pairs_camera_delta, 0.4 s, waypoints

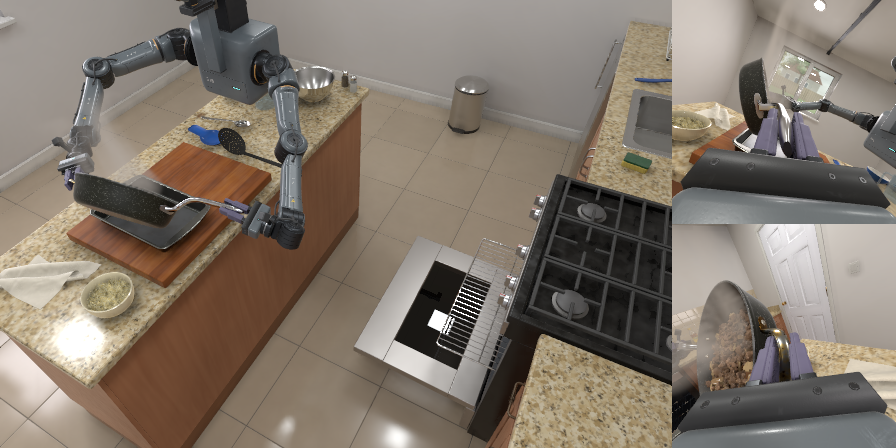R -829 -127 1468, 29 65 -71, -94 33 -8, 19. L -323 -50 1371, -92 -40 4, 37 -82 42, 20. Base. Camera 2130, -2 -70 -72

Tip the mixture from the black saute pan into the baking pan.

R: position x=+1 y=-2 z=-6 rotation rx=-0.9 ry=+0.1 rz=+0.0 grip=-19 | L: position x=-2 y=+0 z=-5 rotation rx=-0.9 ry=-0.9 rz=-0.5 grip=-20 | base forward=+0 left=+0 turn_left=+0.0
